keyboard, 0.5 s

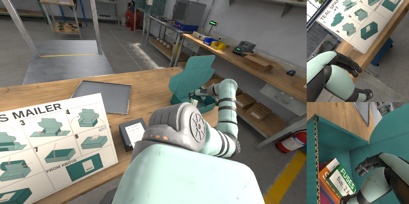R 347 452 533, 13 95 27, -90 0 44, 54, tips 13 6 105, 18 72 105, 4 72 105. L -390 448 -247, -5 98 20, 24 21 -95, 38, tips 13 -14 104, 18 -65 105, 4 -64 105. Base. Head -76 42. Camera 1336, 11 69 72, 99 -16 0

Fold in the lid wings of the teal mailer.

R> a4 r22 s4 k11 q16 j3 L> d17 r25 s4 k3 e21
